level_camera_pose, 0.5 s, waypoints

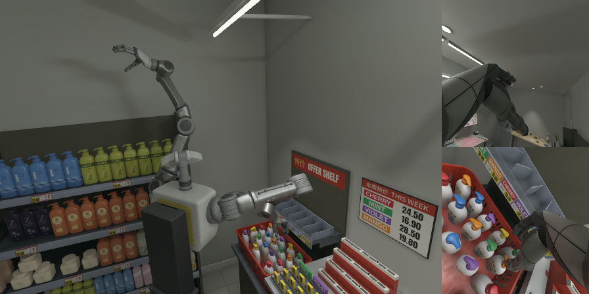R 332 962 1305, 8 98 -19, 81 5 58, 62, tips 12 13 134, 26 90 136, 6 90 135, -11 43 72. L -510 -188 1268, -98 17 -11, 6 77 64, 104, tips 9 10 133, 25 -112 135, 6 -113 135, -11 -113 131. Base. Camera 1855, -2 25 97, 100 7 0
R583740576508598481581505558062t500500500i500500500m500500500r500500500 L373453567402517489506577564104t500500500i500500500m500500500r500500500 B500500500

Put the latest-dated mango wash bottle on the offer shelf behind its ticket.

R591756563507600497596494526036t501511500i500487499m500487500r500500499 L372453567402517489506577564104
